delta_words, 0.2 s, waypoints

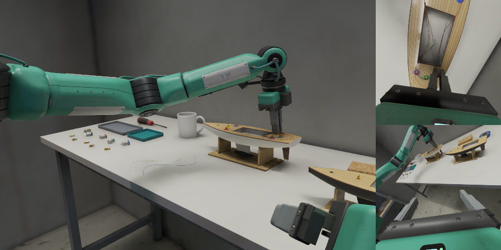R 133 178 232, -1 43 90, 89 42 -19, 110. L 256 244 860, 12 99 6, 66 -12 74, 6. Camera 1153, -1 25 97, 100 4 0

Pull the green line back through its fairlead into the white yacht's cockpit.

R right 0 tipaway 0 L right 0 tipaway 0 close 2
